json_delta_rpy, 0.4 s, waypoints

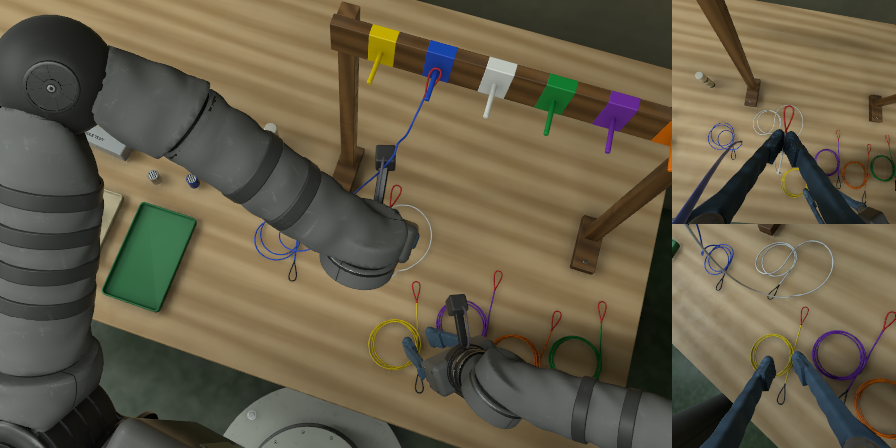R 352 -83 64, 17 41 -90, 76 -63 -14, 26. L 462 42 240, 42 3 -90, 9 -100 0, 0. Camera 178 -36 1142, 26 15 -95, 44 -90 -2

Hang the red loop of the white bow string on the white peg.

{"right": {"position": {"x": -0.8, "y": -0.5, "z": -1.9}, "rotation": {"roll": 0.0, "pitch": 0.2, "yaw": 0.3}}, "left": {"position": {"x": 12.1, "y": -41.5, "z": 109.5}, "rotation": {"roll": 2.4, "pitch": -20.1, "yaw": 0.8}}}
